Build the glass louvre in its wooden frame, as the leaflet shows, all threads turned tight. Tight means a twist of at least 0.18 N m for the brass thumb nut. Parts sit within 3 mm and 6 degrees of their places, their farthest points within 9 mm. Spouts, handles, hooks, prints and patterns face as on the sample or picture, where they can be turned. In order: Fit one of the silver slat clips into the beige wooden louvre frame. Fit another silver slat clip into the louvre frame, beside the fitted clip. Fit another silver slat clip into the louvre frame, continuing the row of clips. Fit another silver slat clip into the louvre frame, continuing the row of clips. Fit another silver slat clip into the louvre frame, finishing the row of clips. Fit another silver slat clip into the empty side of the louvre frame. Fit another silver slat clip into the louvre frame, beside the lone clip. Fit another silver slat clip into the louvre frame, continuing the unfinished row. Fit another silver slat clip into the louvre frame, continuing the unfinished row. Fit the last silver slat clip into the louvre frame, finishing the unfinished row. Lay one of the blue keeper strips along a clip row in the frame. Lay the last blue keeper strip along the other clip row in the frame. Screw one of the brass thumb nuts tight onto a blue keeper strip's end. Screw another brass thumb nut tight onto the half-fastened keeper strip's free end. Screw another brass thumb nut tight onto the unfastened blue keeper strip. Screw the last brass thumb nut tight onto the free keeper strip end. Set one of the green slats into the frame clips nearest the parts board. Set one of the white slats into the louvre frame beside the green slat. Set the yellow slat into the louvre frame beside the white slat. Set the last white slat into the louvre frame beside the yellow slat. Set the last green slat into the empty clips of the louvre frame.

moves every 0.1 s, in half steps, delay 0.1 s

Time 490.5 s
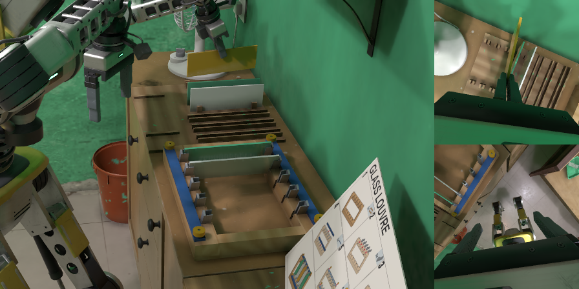C530 R458656552500600500463500407110e433610486 L516695718533592521540506409004e429667704

L511500384507504503500
L511498384508504502500
L511500384507504503500
L511500384508506504500
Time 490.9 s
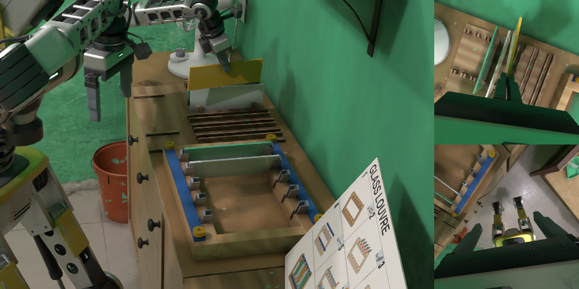C530 R458656552500600500463500407110e433610485 L518695694531591525538513408004e435663704

L511498387508506504500
L511498387508504502500
L511498387508504502500
L513498386508504502500
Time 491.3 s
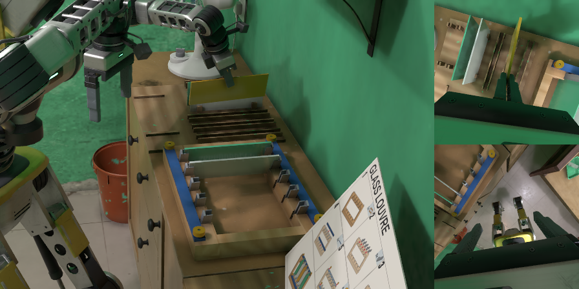C530 R458656552500600500463500407110e433610485 L520695670530591530534519408004e451655701

L513498386508504504500
L511498387508504504500e602452429
L511498387508504502500e595448419
L513496386508504502500e591456406
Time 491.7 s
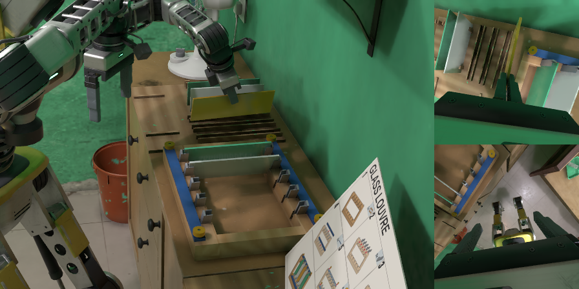C530 R458656552500600500463500407110e432610486 L523695645528590535531526408004e473646690

L511498384508504502500e584470398
L511498384508504502500e574476391
L511498387508506502500e561480387
L513496386507506503500e549482383
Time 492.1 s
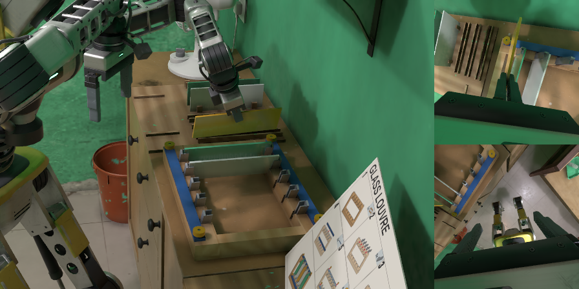C530 R458656552500600500463500407110e432610486 L525695621528587540528532410004e491638668

L511498384508506504500e536472375
L511498384508504502500e525476372
L512498388508504502500e515486375
L509504395508504502500e502486381
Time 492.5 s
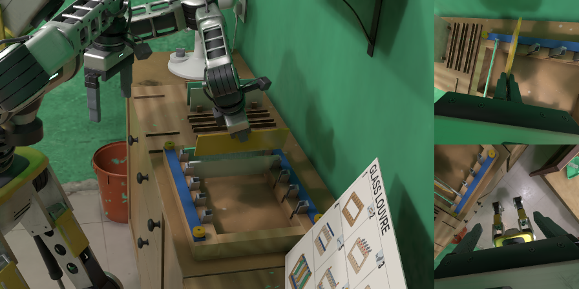C530 R458656552500600500463500407110e432610486 L528695597527586544525538411004e500634642

L507514431506504501500e498496415
L502524467e499508460
L499524496
L498514504
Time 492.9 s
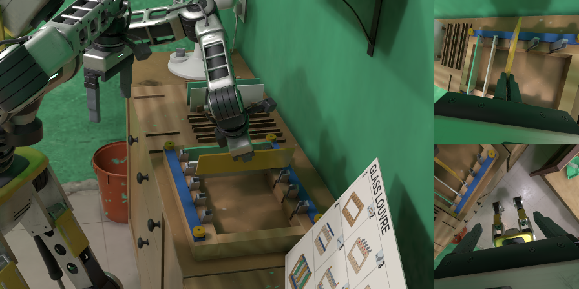C530 R458656552500600500463500407110e432610486 L529698581527584547522542412004e500633624

hold
L498500501502500499500
L500498500
hold
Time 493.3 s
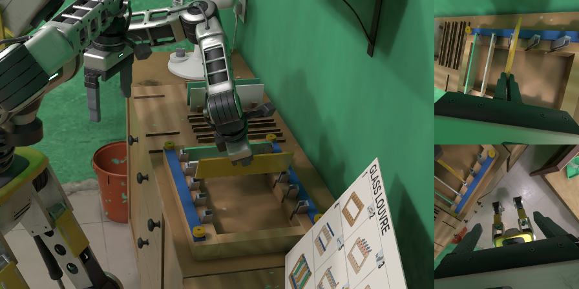C530 R458656552500600500463500407110e432610486 L529701582527584547522542412004e500634624

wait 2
L500498500
L501500502501500502500
L501504504
L499508506
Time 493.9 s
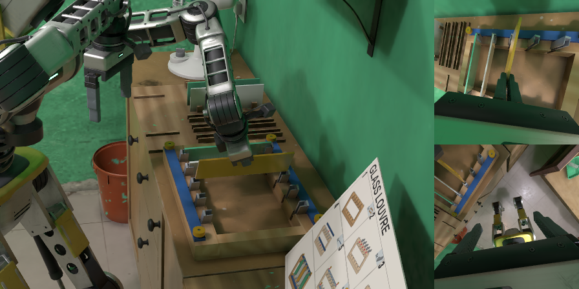C530 R458656552500600500463500407110e432610485 L529701582527584547522542412004e500635624

L498508504
L498508504
L499508506
L499510506
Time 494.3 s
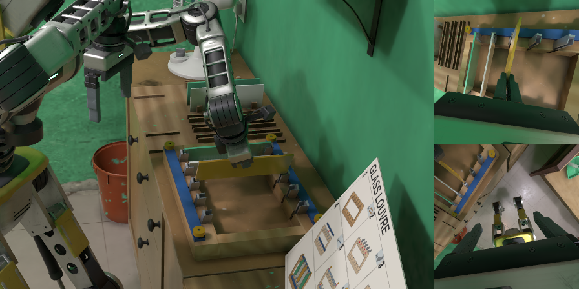C530 R458656552500600500463500407110e432610485 L529703583526584547522543412004e501635624

L499510506
L499510506
L499510506
L499510506
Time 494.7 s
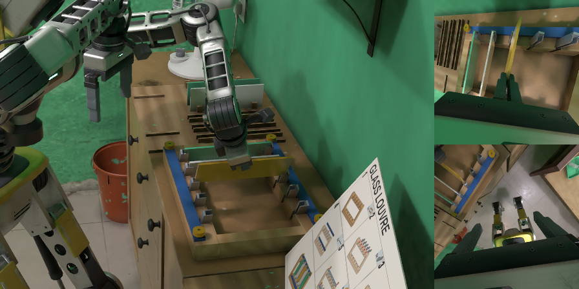C530 R458656552500600500463500407110e432610485 L529705584526584547522543412004e501636625

L500510507
L500510507
L500510507
L500510507
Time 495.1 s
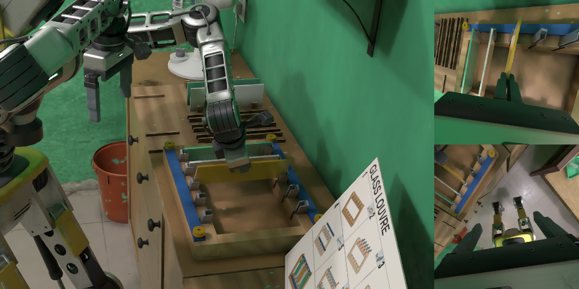C530 R458656552500600500463500407110e432610485 L528707585526584547522543412004e501637626

L500512507
L502512506
L502510506
L500510507
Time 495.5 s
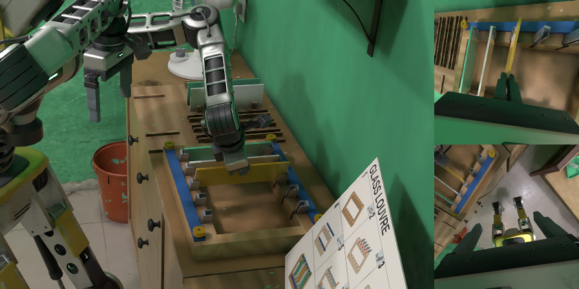C530 R458656552500600500463500407110e432610485 L528709586526584547522543412004e501639626

L500510507
L500512507
L502510506
L500510507
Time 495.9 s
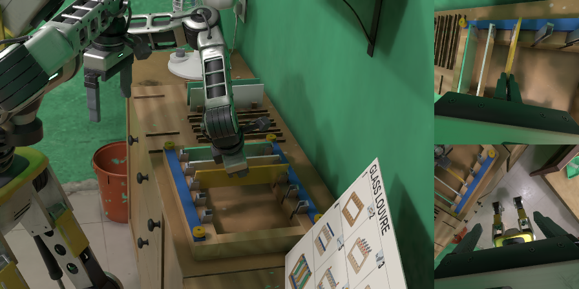C530 R458656552500600500463500407110e432610486 L528712587526584547522542412004e501640627

L500510507
L500512507
L502510506
L502508506
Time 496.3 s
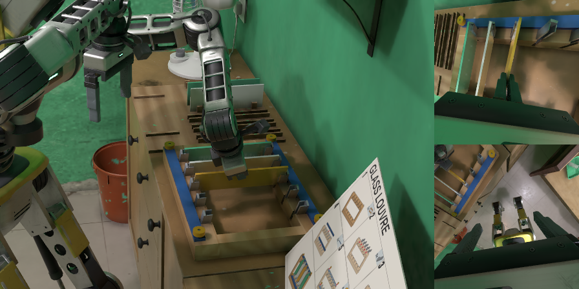C530 R458656552500600500463500407110e432610486 L527714588526584547522542412004e502641628

L502506506
L502506506
L502508506
L502508506
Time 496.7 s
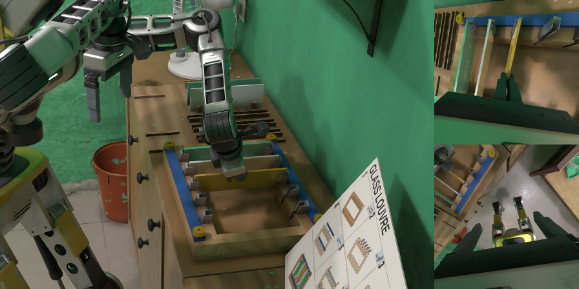C530 R458656552500600500463500407110e432610485 L527715588526584547522543412004e502641628

hold
L501504504501500502500
hold
hold
L501500502
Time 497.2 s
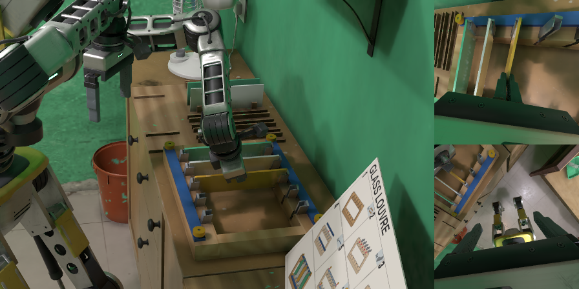C530 R458656552500600500463500407110e432610485 L527716589527584547522543412004e502642628

L501500502499500503510
L503498501
L502496499
L502484492
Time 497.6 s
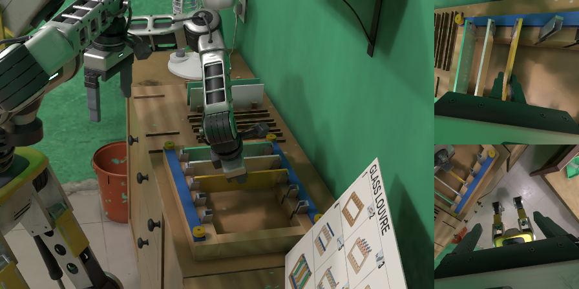C530 R458656552500600500463500407110e432610486 L528716589526584547521542412014e502642629

L503468486
L505442489497500499500
L505426504
L501446545493500497500
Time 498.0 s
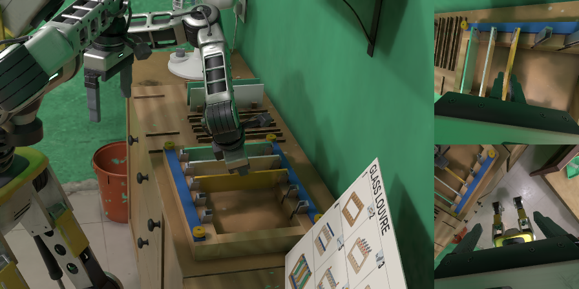C530 R458656552500600500463500407110e432610486 L529707587527585546521541412014e501638628

L496480587492500498508
L494502610489498498500e479488620
L492506611489498498500e470500621
L488508609491500497500e460510623
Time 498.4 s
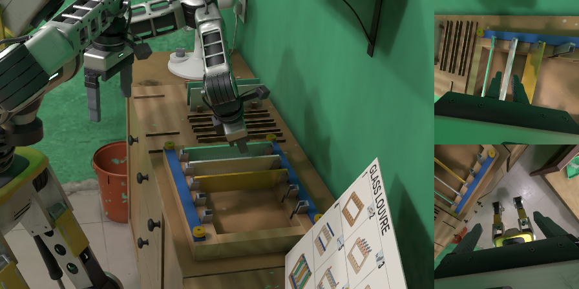C530 R458656552500600500463500407110e432610485 L528703605528587540522535409022e498633647

L488508609491500497500e449516621
L491506609489498498500
L491506609489498498500
L491508609492500498500
